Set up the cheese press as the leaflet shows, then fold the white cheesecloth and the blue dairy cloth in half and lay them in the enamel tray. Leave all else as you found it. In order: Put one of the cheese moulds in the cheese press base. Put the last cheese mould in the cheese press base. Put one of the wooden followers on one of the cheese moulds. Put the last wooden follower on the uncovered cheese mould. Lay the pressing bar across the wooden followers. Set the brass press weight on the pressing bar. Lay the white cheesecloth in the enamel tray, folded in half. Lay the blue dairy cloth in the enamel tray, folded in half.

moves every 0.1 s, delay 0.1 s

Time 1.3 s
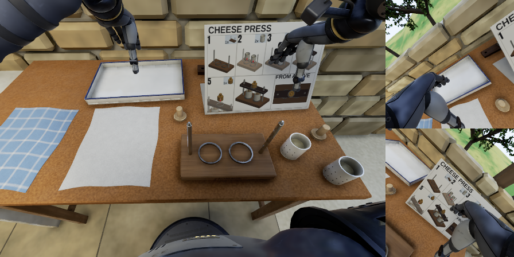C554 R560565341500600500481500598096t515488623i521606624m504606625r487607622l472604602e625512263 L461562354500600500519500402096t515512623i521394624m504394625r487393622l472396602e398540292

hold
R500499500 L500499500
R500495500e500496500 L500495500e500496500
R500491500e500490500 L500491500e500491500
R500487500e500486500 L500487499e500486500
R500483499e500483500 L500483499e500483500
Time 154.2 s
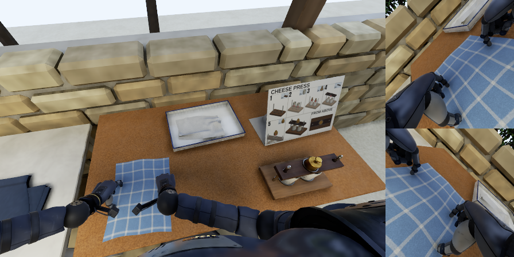C554 R468686300499600500467500594048t515501624i515585625m506543574r490540566l479539559e557633259 L418686293500600499491499400047t515495624i514409625m507457574r490459566l479461559e368583235

Lt501498500i501505501
Lt501490500i502514501m500500499r500500499l500500499
Lt501480499i502523500m500500497r500500497l500500497
Lt501475498i502528498l501500497
Ri500495500 Lt501478497i502526497m500500497r500500497
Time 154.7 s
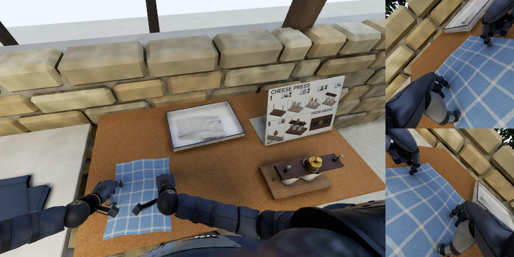C554 R468686300499600500466500594048t514501624i515585625m506543574r490540566l479539559e557633259 L418686294500600500491500400031t515483624i515417625m507457572r490459564l479461557e368583234

Rt501506501i501495500 Lt501482496i502524495m500500497r499500497l501499498
Rt501516500i501486499m500500498r500500498l500500498 Lt501486496i502520495m500500497l501499498
Rt502525499i502478497m500500497r500500497 Lt501489497i502515496m500500497r500500497l500500498
Rt502527498i502477496m500500497r500500497l501500497 L499502499t501492498i501510498m500500497l500500498
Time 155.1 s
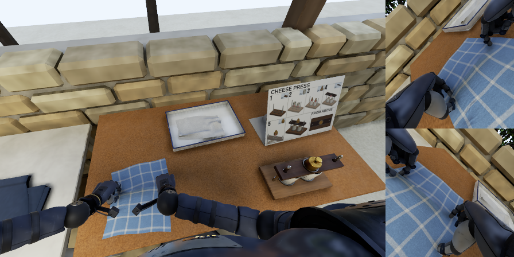C554 R468686300499600500466500594042t514504624i515579625m506543573r490540565l479539558e557633259 L418686293500600499491499400000t517461620i517444621m507457568r490459561l479460555e368583235

Rt503528497i502481496m500500497r500500497 Lt501492498i501509497m500500497r500499497l500500498
Rt502526496i501487497m500500497r500500497l501501498 Lt501491498i501510497m500500497l500499498
Rt503525496i501491498m500500497r500500497l500500498 Lt501490497i502511496m500499498r500499498
Rt502522495i501492498m500500497r500500497l500500498 Lt501489497i502512496m500499498r500499498l500499499
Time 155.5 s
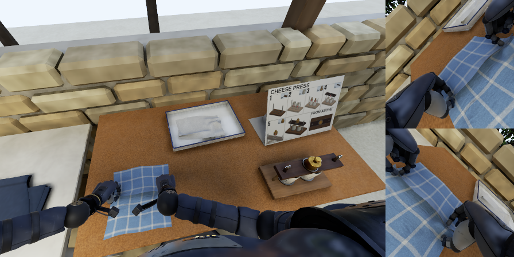C554 R469686299500600499466501594011t515523623i518554621m506543569r491540561l479540556e556633259 L418686294500600499491499400000t516459620i517445622m507456564r490459558l479460552e368583235

Rt502518496i501493499m500500497r500500497l500500498 Li502513495m500499499l500499499
Rt501514497i500493499m500500497l500501498 Lt501488496r499499499
Rt501513497i501492498m500500497r499501498l500501498 Li502515494
Rt501515496i501490497m500501498 Lt501488495
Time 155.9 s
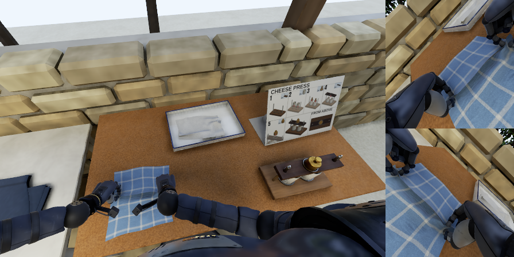C554 R469686299499600499466500594000t516533622i517551621m507543565r491540558l479540553e557633259 L418686293500600499491499400000t517459621i518444623m507455563r490458556l478459551e368583235

Rt501516495i502488496r500501499l500501499
Rt502517494m500501499r500501499l500501499 Lt501487495
Rt502518494i503487495m500501499
Rt502519494i502487494r500501499
R501501501i499486494r500502499e501499504 L499500500
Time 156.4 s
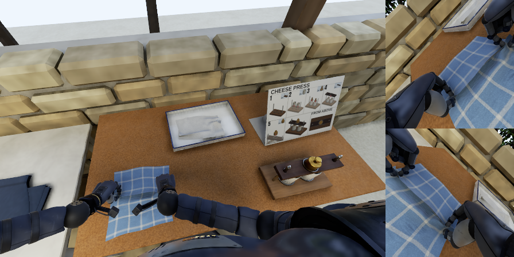C554 R468686300499600500466500594000t516534623i521549623m507545563r490541557l478542551e557633259 L418686293500600499491499400000t517459621i519445623m507455563r490458556l478459551e368583235

R501498501t501518494i495489495 L499497500
R501498502t503518494i499485493 L500497501i501515494
Rt504519493i500484492
Lt501486495i501516494
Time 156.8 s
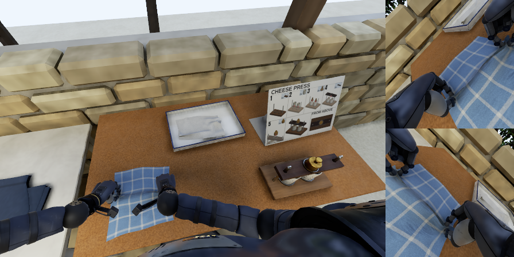C554 R469685299500600500467500594000t514536623i521549623m507545562r490543556l478542551e557633259 L418685293500600499491499400000t517459622i519445623m507455563r490458556l478459551e368582234

Rt505519493i502483492 Lt500485494
Lt500484494i500516493
Lt500483493i500517492
Rt505520493i502483492
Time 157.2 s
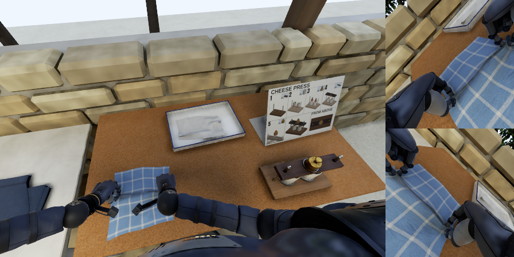C554 R469685300500600500467500594000t512535623i518549624m507545562r490543556l478542551e557633260 L418685293500600499491499400000t516460622i517446624m507455563r490458556l478459551e368582234

hold
Rt505521493i502482492 L500500500
R500500500
R500498500t505522492i503482491 L500498500
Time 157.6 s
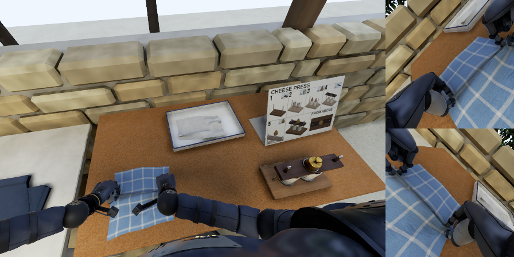C554 R469685300500600500467500594000t512535624i518549624m507545562r490543556l478542551e557633260 L418685293500600499491499400000t516460622i517446624m507455563r490458556l478459551e368582234

R500496500t505523492i503481491 L500496500
R501493500 L500493500
R501490500 L500490500
R500487500t506524491i504480490 L500486500
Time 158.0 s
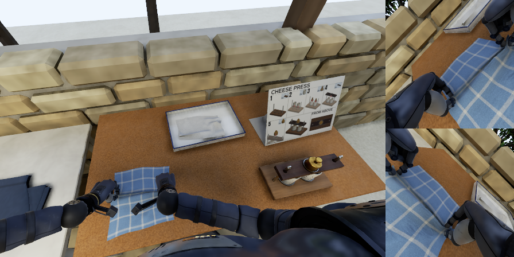C554 R469683299500600500467500594000t512535624i517548624m507545562r490543556l478542551e557633260 L418683293500600499491499400000t516460622i517446624m507455563r490458556l478459551e367581234

R500485500 L500484500
R500485500 L500486500
R500488500 L500489500
R500493500 L500493500
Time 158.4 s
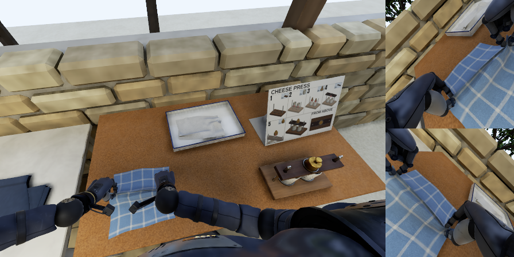C554 R469676300500600500467500594000t512535624i517548624m507545562r490543556l478542551e557633260 L418676293500600499491499400000t516460622i517446624m507455563r490458556l478459551e366577232

R500497500
hold
hold
hold
R505493504500500499500 L505492504501499500500
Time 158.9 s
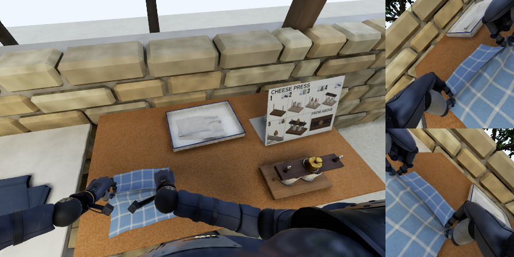C554 R469675299500600500467500594000t512535624i517548624m507545562r490543556l478542551e557633260 L418675293500600499491499400000t516460622i517446624m507455563r490458556l478459551e365576231

R511484509 L511483509
R517476514e512497512 L517476513501500500500
R521471518e515496515 L521471516
R523469519e516495514 L523469518500499500500
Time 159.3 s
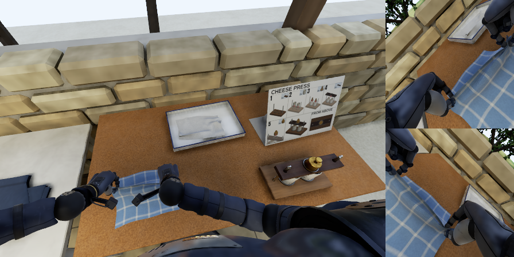C554 R473669303500600500467500594000t512535624i517548624m507545562r490543556l478542551e560632263 L423669297500600500492500400000t516460622i517446624m507455563r490458556l478459551e366576233

R523469520 L523469519
R524471522500499500500 L524471521e505500525
R525474524501499500500 L525473523501499500500e508502530
R529477529503499500500 L529476527503499500500e512506534
